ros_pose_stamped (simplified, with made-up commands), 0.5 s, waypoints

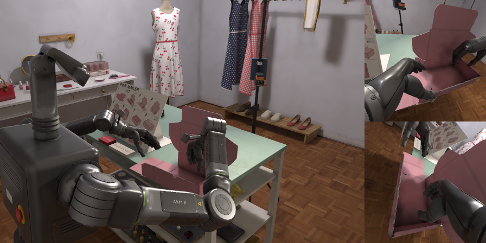R 549 -30 909, 0 0 -100, 31 95 0, 47, tips 15 16 124, 21 78 125, 4 78 125, -13 78 121, -27 80 110. L 478 171 925, 9 -68 -72, -99 -10 -3, 74, tips 15 -6 127, 21 -93 127, 4 -97 126, -13 -100 122, -28 -100 104. Base. Camera -204 -765 1516, 63 68 -37, 73 -68 0
right_pose: {position: {x: 0.5492, y: -0.0301, z: 0.9089}, orientation: {x: 0.156, y: 0.988, z: -0.001, w: 0.001}}
right_gripper: {position: 0.0468}
right_thumb: {thumb_x: 0.0149, thumb_y: 0.0158, thumb_z: 0.1243}
right_index: {index_x: 0.0209, index_y: 0.0778, index_z: 0.1252}
right_middle: {middle_x: 0.0041, middle_y: 0.0776, middle_z: 0.1254}
right_ring: {ring_x: -0.0126, ring_y: 0.0781, ring_z: 0.1214}
right_little: {little_x: -0.0272, little_y: 0.0803, little_z: 0.1096}
left_pose: {position: {x: 0.4780, y: 0.1705, z: 0.9254}, orientation: {x: 0.684, y: -0.628, z: 0.284, w: 0.239}}
left_gripper: {position: 0.0744}
left_thumb: {thumb_x: 0.0151, thumb_y: -0.0059, thumb_z: 0.1267}
left_index: {index_x: 0.0209, index_y: -0.0931, index_z: 0.1268}
left_middle: {middle_x: 0.0037, middle_y: -0.0975, middle_z: 0.1256}
left_ring: {ring_x: -0.0126, ring_y: -0.0995, ring_z: 0.1218}
left_little: {little_x: -0.0275, little_y: -0.1003, little_z: 0.1043}
base: {forward: 0.0000, left: 0.0000, turn_left: 0.000}

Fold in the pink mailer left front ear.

right_pose: {position: {x: 0.5552, y: -0.0190, z: 0.8293}, orientation: {x: 0.152, y: 0.988, z: -0.017, w: -0.003}}
right_gripper: {position: 0.0471}
right_thumb: {thumb_x: 0.0150, thumb_y: 0.0156, thumb_z: 0.1243}
right_middle: {middle_x: 0.0041, middle_y: 0.0773, middle_z: 0.1254}
right_ring: {ring_x: -0.0125, ring_y: 0.0776, ring_z: 0.1213}
right_little: {little_x: -0.0271, little_y: 0.0803, little_z: 0.1096}
left_pose: {position: {x: 0.4666, y: 0.1755, z: 0.8885}, orientation: {x: 0.677, y: -0.592, z: 0.330, w: 0.288}}
left_gripper: {position: 0.0893}
left_thumb: {thumb_x: 0.0152, thumb_y: 0.0052, thumb_z: 0.1245}
left_index: {index_x: 0.0207, index_y: -0.0987, index_z: 0.1257}
left_middle: {middle_x: 0.0037, middle_y: -0.0995, middle_z: 0.1256}
left_ring: {ring_x: -0.0126, ring_y: -0.1002, ring_z: 0.1218}
left_little: {little_x: -0.0276, little_y: -0.0993, little_z: 0.1053}
